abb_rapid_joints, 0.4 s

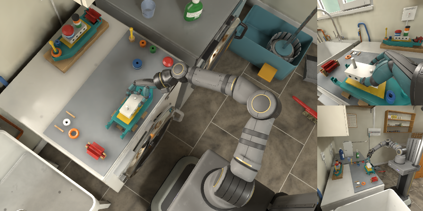R joints 83 66 65 100 6 36 -32, 505 -87 102, -2 77 -63, 100 3 0, 27, tips 12 12 104, 12 65 105, 5 38 53. Torso joints 577. Base. Camera 244 220 1264, 14 -28 -95, -82 -57 5
MoveAbsJ [83.4,66.4,64.7,99.7,6.3,36.4,-31.8], vmax, fine, tool0;
g_MoveTo 26.8;
Set_thumb [12.1,11.6,104.4];
Set_index [12.1,64.5,105.1];
Set_middle [5.4,37.6,52.7];
Set_torso [577.5];
Set_base [0.0,0.0,0.0];

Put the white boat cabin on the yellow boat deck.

MoveAbsJ [82.3,69.8,62.6,98.9,5.2,34.9,-34.2], vmax, fine, tool0;
g_MoveTo 11.3;
Set_thumb [13.0,28.8,101.5];
Set_index [14.7,48.1,102.3];
Set_middle [5.4,37.1,53.4];
